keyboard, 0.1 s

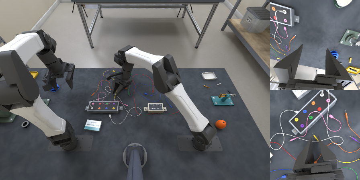R -112 601 404, -33 84 -44, -83 -4 55, 21. L -360 522 385, 5 100 0, -100 5 -4, 75. Head 0 54. Camera 635, 0 81 58, 100 0 0

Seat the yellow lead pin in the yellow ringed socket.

R> a1 f5 s2 x1
